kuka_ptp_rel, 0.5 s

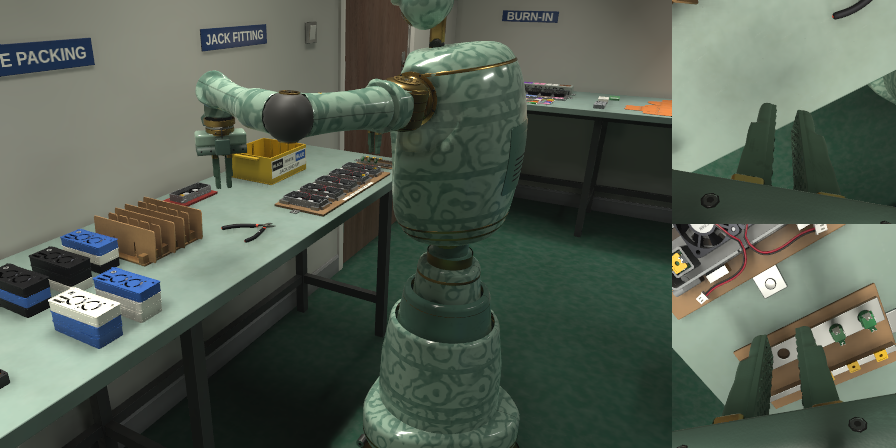R joints 92 77 -101 102 -121 87 -72, 429 -447 69, 0 0 -100, 95 -31 0, 19. L joints 110 75 -99 107 -123 110 -50, 442 410 193, 1 0 -100, -72 -70 -1, 13. Torso joints 301. Base. Camera -357 1397 607, 42 -82 -38, -89 -46 0

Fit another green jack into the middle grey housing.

R: PTP_REL {A1 2.64, A2 0.16, A3 -4.07, A4 -5.72, A5 3.24, A6 -2.78, A7 -18.09}
L: PTP_REL {A1 -0.05, A2 0.00, A3 -0.01, A4 0.01, A5 0.01, A6 -0.07, A7 0.04}
